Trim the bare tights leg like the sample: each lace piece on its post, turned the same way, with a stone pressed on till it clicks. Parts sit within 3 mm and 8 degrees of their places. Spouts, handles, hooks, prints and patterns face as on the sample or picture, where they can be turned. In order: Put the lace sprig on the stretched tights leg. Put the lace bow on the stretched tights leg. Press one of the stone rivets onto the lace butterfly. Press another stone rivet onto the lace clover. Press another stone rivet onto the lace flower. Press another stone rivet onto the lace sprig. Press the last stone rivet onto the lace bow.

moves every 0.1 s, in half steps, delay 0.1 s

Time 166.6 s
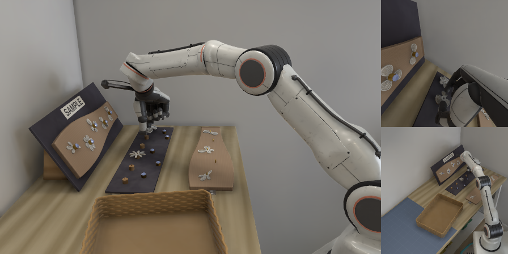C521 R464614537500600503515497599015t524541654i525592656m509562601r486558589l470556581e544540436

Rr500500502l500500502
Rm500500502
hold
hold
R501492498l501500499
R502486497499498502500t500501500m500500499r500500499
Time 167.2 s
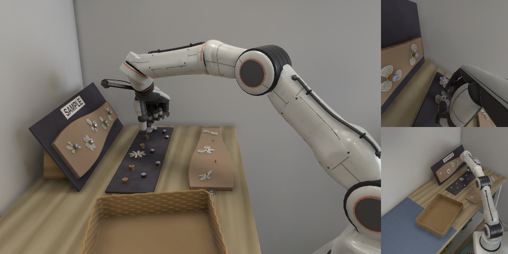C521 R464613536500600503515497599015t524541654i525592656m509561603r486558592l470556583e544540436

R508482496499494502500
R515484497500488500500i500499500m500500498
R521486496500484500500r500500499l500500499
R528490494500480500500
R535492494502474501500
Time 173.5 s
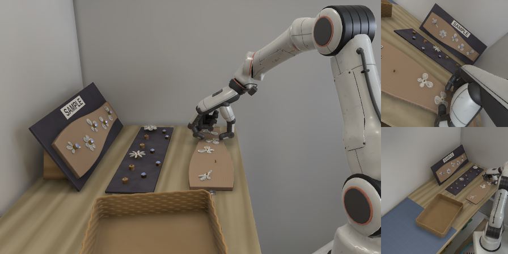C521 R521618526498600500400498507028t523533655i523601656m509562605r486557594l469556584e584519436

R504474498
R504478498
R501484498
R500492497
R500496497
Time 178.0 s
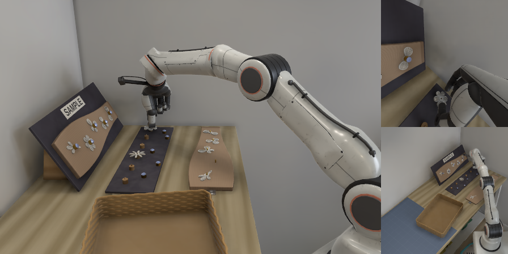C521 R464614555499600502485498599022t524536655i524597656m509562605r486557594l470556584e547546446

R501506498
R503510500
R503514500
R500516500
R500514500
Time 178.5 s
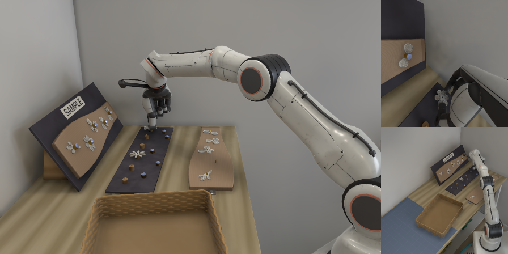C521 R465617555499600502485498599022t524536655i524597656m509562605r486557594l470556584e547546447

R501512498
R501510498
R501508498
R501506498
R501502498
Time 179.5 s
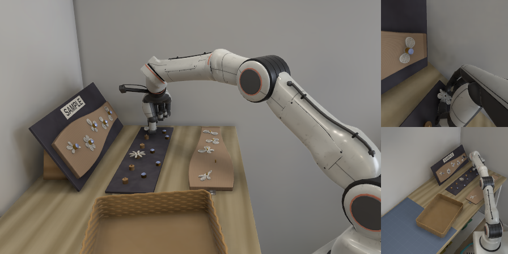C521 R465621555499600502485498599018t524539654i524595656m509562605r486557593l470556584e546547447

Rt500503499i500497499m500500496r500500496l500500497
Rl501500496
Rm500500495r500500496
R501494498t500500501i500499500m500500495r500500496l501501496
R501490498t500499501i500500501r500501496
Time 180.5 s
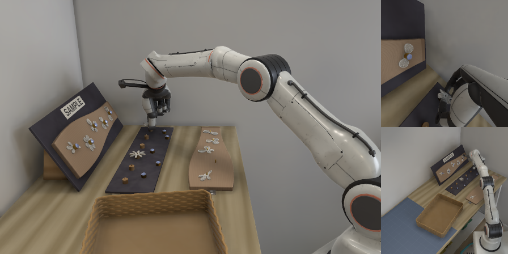C521 R465616555499600502485498599017t524540654i524593656m509562598r486558587l470557579e547546447

R501486498m500500503l501499502
R501492498m500500503r500500502l501500502
Ri499501500
Rr499500502
Ri500501500m500500501
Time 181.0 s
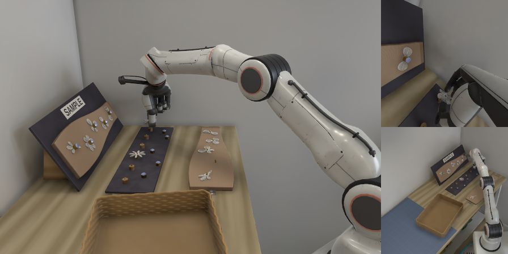C521 R465614555499600502485498599018t524539655i524594656m509562603r486558591l470556582e547546447

Rl500500501
R501494498
R502488497500498500500
R509482489500496500500t500499500
R515480481500494500500
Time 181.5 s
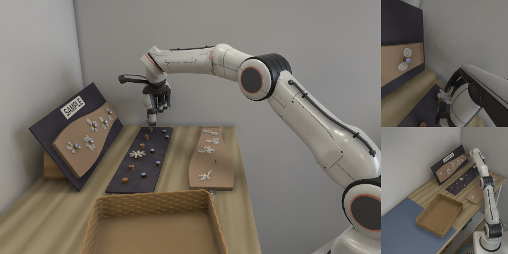C521 R465612555499600502484498599018t524539655i524595656m509562603r485557592l470556583e547546447

R523482470500490500500m500500501
R532486459500486500500
R542490449500484500500
R548494441500482500500
R555498434500478500500
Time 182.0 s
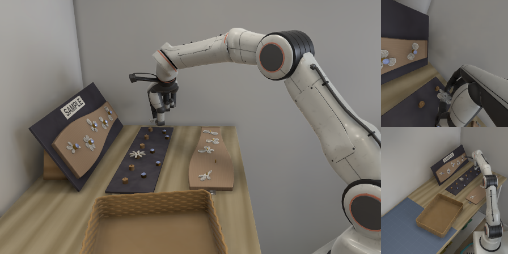C521 R473609545499600503472497596019t524538655i524595656m509562604r485557592l470556583e556532439

R561498426500474500500
R566498419498474499500
R568498416497472498500
R569500415496472499500
R571498416497472500500
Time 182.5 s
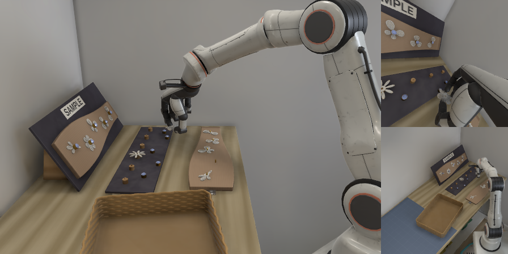C521 R490609524498600504450496586019t524538655i524595656m509562604r485557592l470556583e573516422

R571498416497472500500
R567498418497472498500
R566500419497472498500
R562500421496472499500
R556498429496476499500
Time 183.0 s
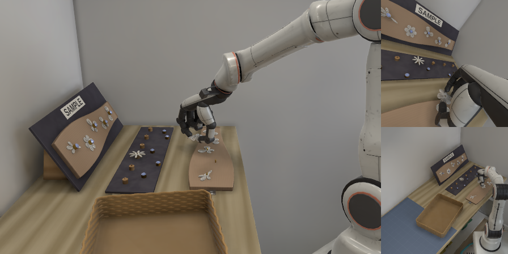C521 R508609502498600504429496570019t524538655i524595656m509562604r485557592l470556583e590508403

R548498439496478499500
R541502448496480499500
R535504456497484498500
R527506463497488498500
R520506475497490498500
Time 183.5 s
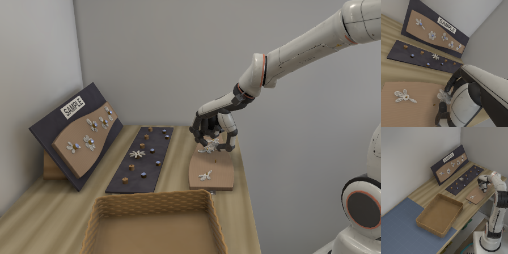C521 R520610487498600503418496557019t524538655i524595656m509562604r485557592l470556583e600508389

R511508486
R505508494
hold
hold
hold
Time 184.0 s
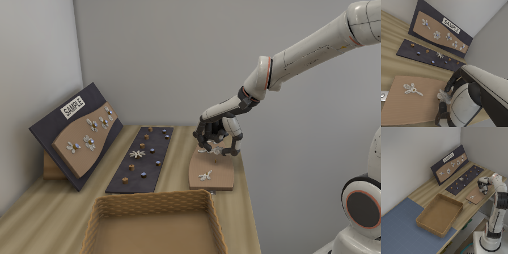C521 R522612485498600502416498554019t524538655i524595656m509562604r485557592l470556583e601508387

hold
hold
R498500499
hold
R498500499
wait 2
R498504499
R498508499
R498518499
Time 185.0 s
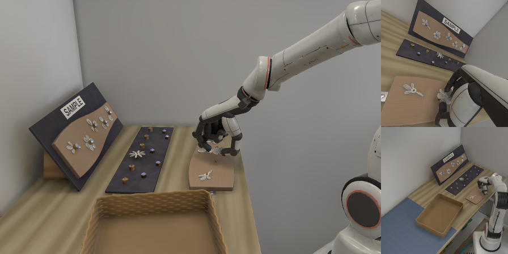C521 R522612485498600502416498554019t524538655i524595656m509562604r485557592l470556583e601508388

R500524500500502500500
R501524498
R500518497
R498512499
R498508499
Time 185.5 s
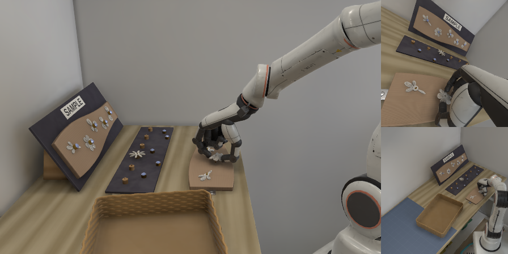C521 R522618485498600501416498555019t524538655i524595656m509562604r485557592l470556583e599508390

R501504498
R501502498
hold
hold
hold
Rt500499500i500501500r500500501
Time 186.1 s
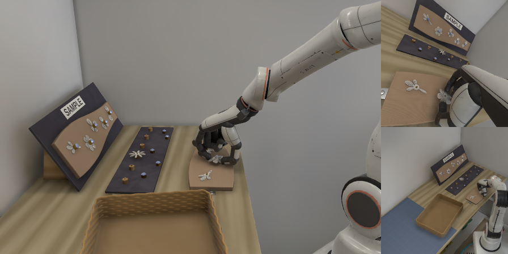C521 R522619485498600501416498555019t524538655i524595656m509562604r485557592l470556583e599507391

Rt500497500i500503500m500500501r500500502l501499501
Ri499503500
hold
hold
Rt499495502i499504502
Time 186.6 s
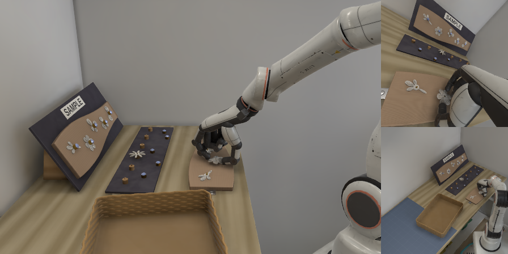C521 R522619485498600501416498555023t524536654i524598656m509562605r486557594l470555585e599507391

hold
hold
Rt500499500
Ri500501500
hold
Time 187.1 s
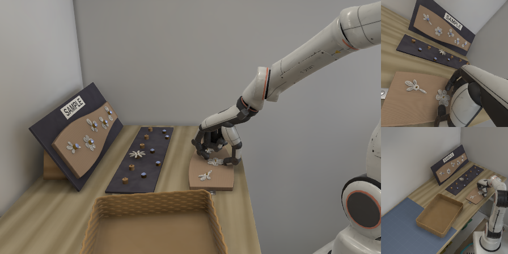C521 R522619485498600501416498555029t523531656i523601658m509562605r486557594l470555585e599507391

R498498499t499497505i499504505
R498494499t496497505i498505506
R501490498t502497505i498505507
R501486498t502498502i499504504
R501480498500500500500t501503496i500500501
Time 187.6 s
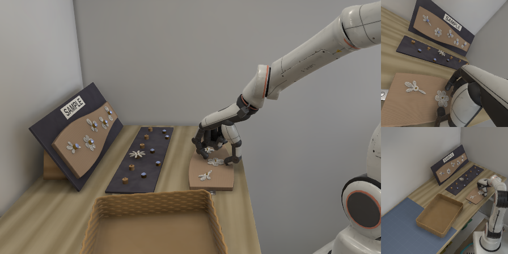C521 R522617484498600501416498555035t523528662i521606664m509562605r486557594l470555585e599507390

R502476497t499506495i501495497m500500499r500500498l500501499
R504478498t499507495i501492496m500499495r500500496l501500496
R501486498t500500499i501498496m500500501r500500501l500500501
R501492498t500499502i500500501m500500501r500500501l500500501
Rt500497500i500502497m500501503r500500502l500500502
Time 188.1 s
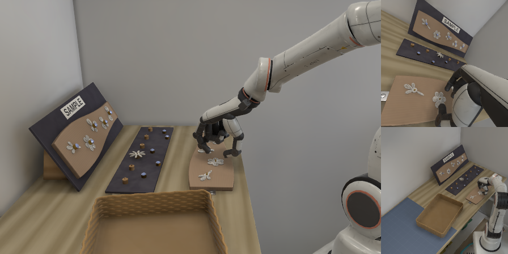C521 R522613484498600501416498555027t523533657i523601661m509561604r486557593l470555584e601508387

Rt500499501i500500499
Rt500499498i500500497
Ri500500498
R498496499t501505497i501496497
R494490498500498500500t502511498i502490498
R481486498500494500500i501489499
R461486498500488500500t501507500i501494500
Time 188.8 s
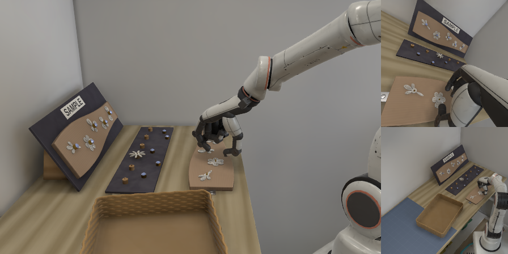C521 R522611484498600501416498555023t524536655i524597657m509562605r486557593l470555584e601508387

R438488497500480500500t500501500i500495500
R420494498500474500500
R407498498499468502500t500501500
R400500498499466502500t500503500
R401500496500468503500t500499500
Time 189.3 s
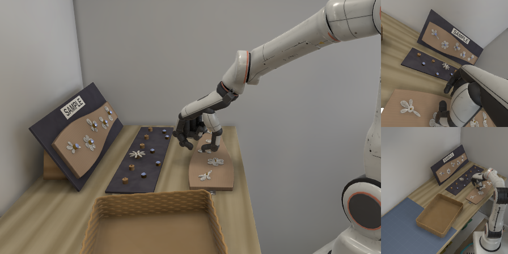C521 R505609484499600501407499537012t524542655i525589657m509562605r486557593l470555584e594508398

R402502495500470503500t500501499i501496499m500500499r500500499l501500499
R417508496500474503500t500502500i500499500m500500501r500500501l501500500
R434516497499478504500t500503499i500498499m499500500r500501500
R458518498499486504500t500502500i500501500m500500501r500500501l500500501
R480518500i500501500
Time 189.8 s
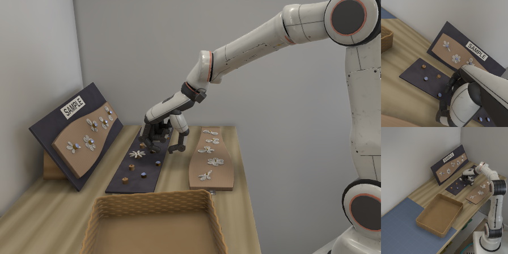C521 R481611483499600500401499511009t524545654i525587657m509562605r486557594l470555584e580511413

R494512498500498503500
hold
R501500498
hold
hold
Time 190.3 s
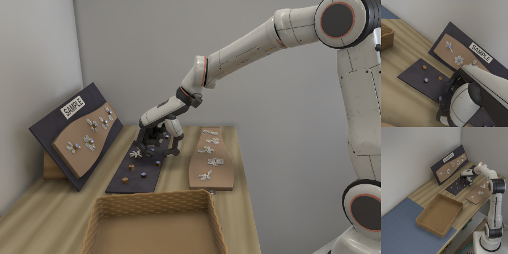C521 R478614483498600500400498508008t524545654i525588656m509562606r486557594l470555585e578512415

R500500500
R500504500
R497510500
R497516500
R498518499
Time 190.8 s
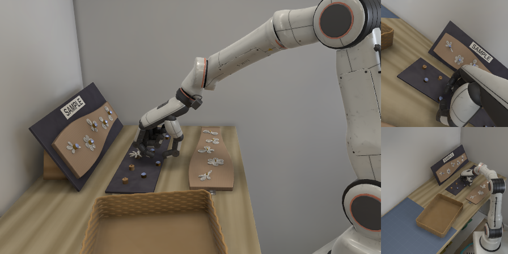C521 R478616483498600500400498508008t524545654i525588656m509562606r486557594l470555585e577513415

R498516499
R498510499
R500506497
hold
R501500498
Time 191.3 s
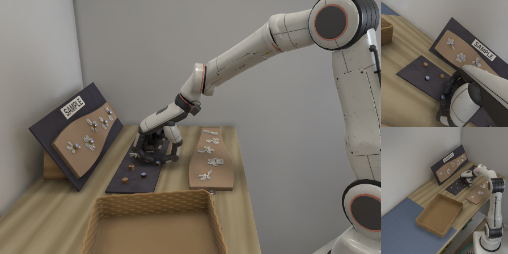C521 R477620484498600500400498508008t524545654i525588656m509562606r486557594l470555585e576513417

hold
Rt500505500i500495500
hold
Ri501495500
Rt500503500i501495500
Ri501495500
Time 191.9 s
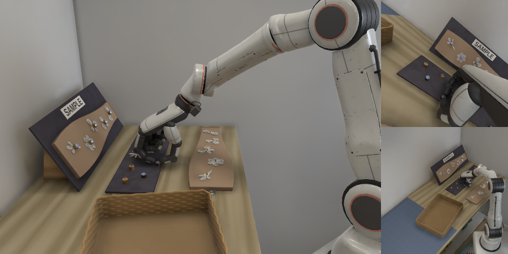C521 R477620484498600500400498508001t525550654i525583657m509562605r486557594l470555585e576513417

Rt500503500i500495500
Rt500499500i500499500
Rt500501499i500497498m500500498r500500498l501500499
Rt501503498m500500496r500500496l501501496
Rt501504498i501496498m500499495r500500496
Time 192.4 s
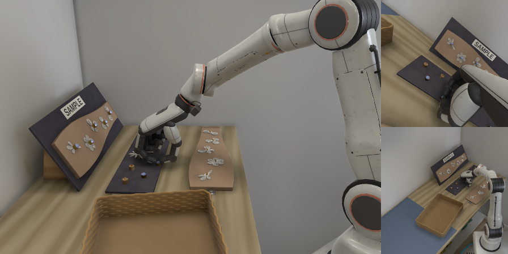C521 R477620484498600500400498508000t524551655i526580657m509562605r486557594l470555585e576513417

Rt501505498m500500495r500500496l501500496
Ri501496498m500500495r500500496l500501496
Rt500506498i500495498m500500496r500500496
Rm500500496r500501496l501501497
Rt501507497i501494497m500500496r500501496l501501497
